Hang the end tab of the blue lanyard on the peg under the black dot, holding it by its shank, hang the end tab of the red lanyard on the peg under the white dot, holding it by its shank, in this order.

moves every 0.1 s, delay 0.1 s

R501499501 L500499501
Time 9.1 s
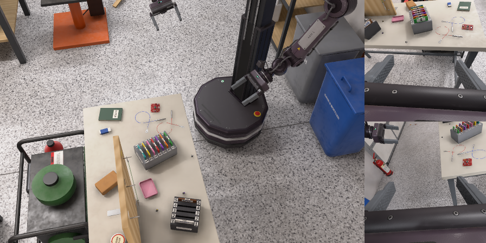C554 R487786603537543418407525472110e495733724 L563806505419546465471520594110e649705531

B503501495
B510503484
R499500501 B519506468
B528508454
B536509443
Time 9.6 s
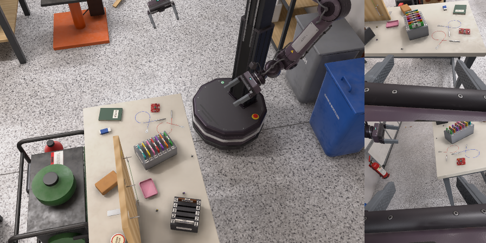C554 R481786606531543415406525478110e496733725 L550806503416546471477520595110e641705524

L498501499 B540510436
B542511432
B541510433
B538509438
B532508447
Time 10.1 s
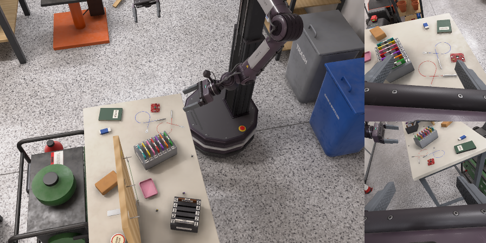C554 R455786617507543410403525505110e504733729 L494806499412547494504520598110e585705495

B525507458
B516505473
B507502488
hold
hold
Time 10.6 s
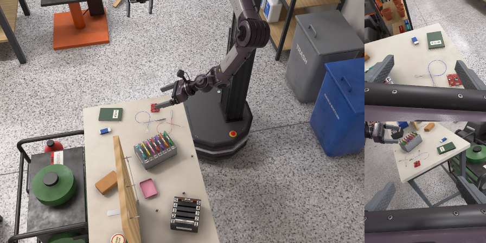C554 R448786623499543410404525513110e507733731 L476806502412547502513520597110e566705489

hold
hold
hold
hold
hold
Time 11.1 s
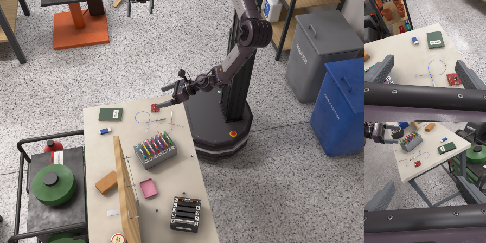C554 R448786623499543410404525513110e507733730 L477806502412547502513520597110e566705489

hold
L501500501500498500500
L498502501501495499490
L496505501501490498500
L494509501502485496478
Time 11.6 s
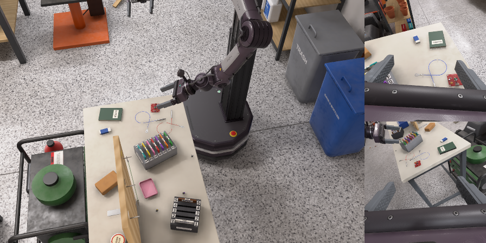C554 R449786623499543410404525513110e507733730 L476807502412547498507519598110e566706490

L493512502503480495500
L491514502504475495464
L491519503506469495500
L490521503507465495476
L490523503508463494500
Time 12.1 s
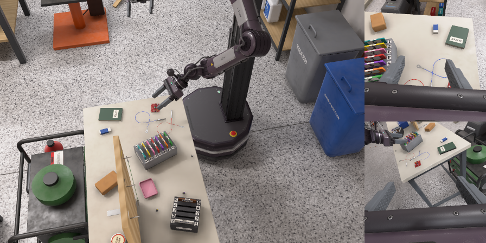C554 R449786623499543410404525513110e507733730 L471816503427557463462512592065e569722495

L489524503509462495481
L490525503509463497500
L491525504509464498486
L492523504508468499500
L494520503507473500494
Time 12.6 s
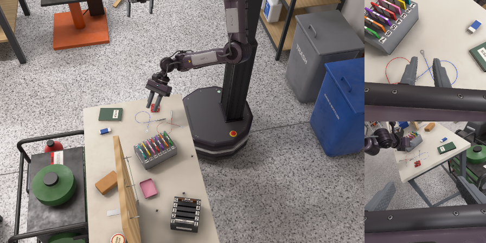C554 R448786623499543410404525513110e507733730 L465830505468570436412503547027e559751517

L496516501505479500500
L497512501504483500500
L498507501503489500500
L499504501502494500500
hold
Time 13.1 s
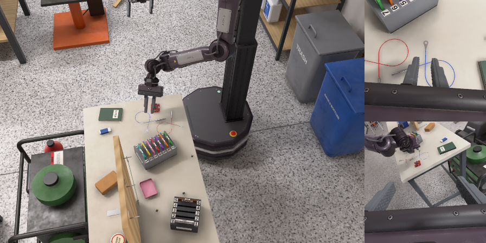C554 R448786623499543410404525513110e507733730 L462837506490576435401501516021e545759530

L501500500500499501497
hold
hold
hold
hold
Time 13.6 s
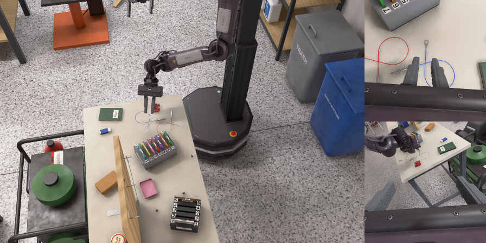C554 R448786623499543410404525513110e507733730 L462838506491576435401500514020e544760531

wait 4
L502499499
hold
hold
L501499500
hold
L501500499
L500502496
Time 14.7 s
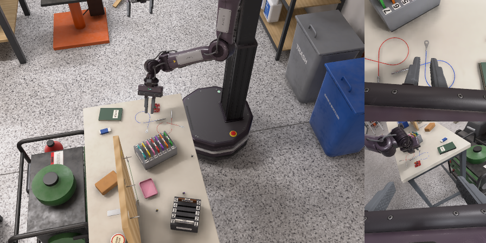C554 R448786623499543410404525513110e507733730 L462838505491576435401500515018e545760531

L499505491
L498511483
L498516477
L497517478
L497516482500501500496
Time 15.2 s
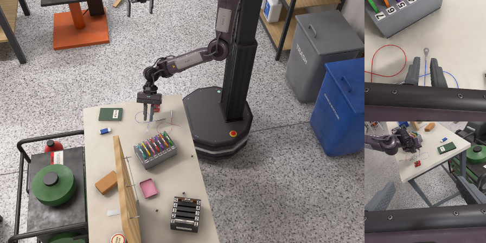C554 R448786623499543410404525513110e507733730 L461844497491576435401500514018e543760533

L499513488
L501509494
L501504498
hold
hold
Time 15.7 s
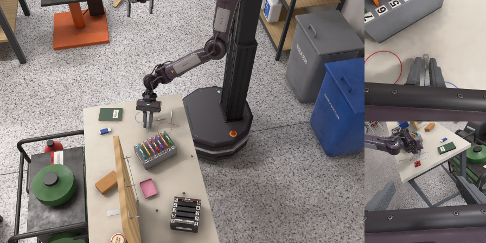C554 R448786623499543410404525513110e507733730 L460849493490576435401500515014e540761535

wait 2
L501502499501499500500
L500505498
L500505499500499501500
L501504500
L501502501500500500500
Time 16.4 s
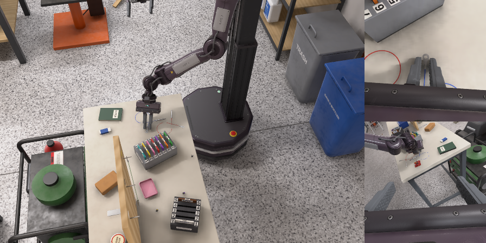C554 R448786623499543410404525513110e507733730 L460851492491576435401500513014e538761536

hold
hold
L501502501501500500486
hold
hold
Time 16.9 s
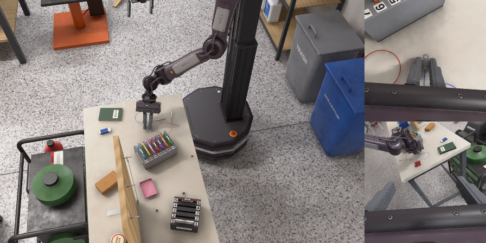C554 R448786623499543410404525513110e507733730 L460851492491576435401500513014e538761536

L501502501500501500500
hold
hold
L501500500500501500500
L501495500499503501500
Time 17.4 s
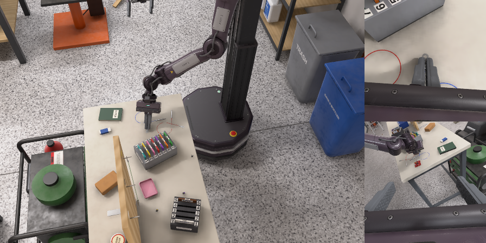C554 R448786623499543410404525513110e507733730 L460851492491575435401500514002e538761536

L502487500497506502500
L503478500494509502500e518497489
L504470502491513504500
L504463503488518506500
L505455504486521509500
